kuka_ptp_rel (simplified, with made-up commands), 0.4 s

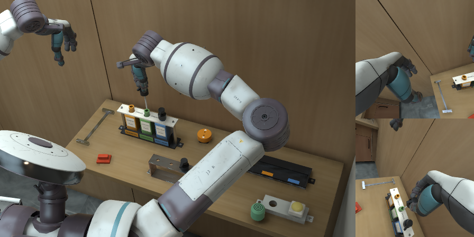R joints -22 134 79 109 93 -65 37, 735 -89 265, -1 -1 -100, 88 47 -1, 13, tips 22 40 152, 34 73 154, 8 73 154. L joints 154 48 -83 103 84 -92 55, 741 179 375, 0 0 -100, -100 0 0, 64, tips 21 -16 153, 34 -100 155, 9 -100 155. Torso joints 277. Camera -487 -535 1301, 70 19 -68, 20 -98 -7

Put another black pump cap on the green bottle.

R: PTP_REL {A1 -0.19, A2 0.38, A3 -0.19, A4 -0.29, A5 -0.20, A6 0.26, A7 0.10}
R: GRIP(0.0)
L: PTP_REL {A1 -0.04, A2 0.07, A3 0.00, A4 -0.02, A5 0.00, A6 0.05, A7 -0.06}
L: GRIP(64.3)
